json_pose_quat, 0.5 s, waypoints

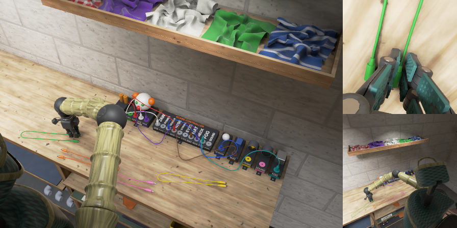R 738 325 858, 1 0 -100, 97 23 1, 11. Camera -117 -545 2249, 63 22 -75, 33 -95 0
{"arm": {"position": [0.738, 0.325, 0.858], "rotation": [0.004, 0.622, 0.783, 0.005], "gripper": 0.011}}

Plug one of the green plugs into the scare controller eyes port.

{"arm": {"position": [0.743, 0.298, 0.956], "rotation": [0.081, 0.680, 0.726, 0.071], "gripper": 0.000}}
